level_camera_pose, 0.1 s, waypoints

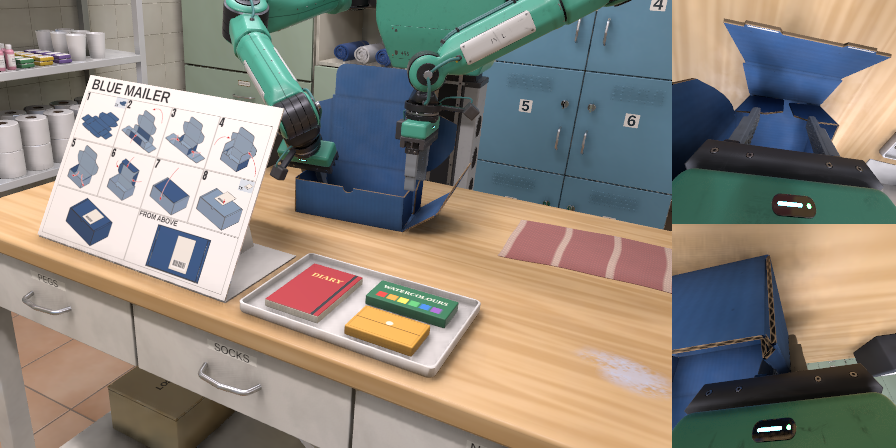R -21 434 1261, 21 81 54, -93 0 37, 15. L 174 384 1163, -1 100 -2, -38 -2 -93, 69. Base. Camera 468, 2 39 92, 100 -4 0
R495609565521581554407500537015 L543596541499600498462498407069 B500500500

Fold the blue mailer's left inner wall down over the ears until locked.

R493607566521582554407499537006 L544599541499600497462497407071 B500500501
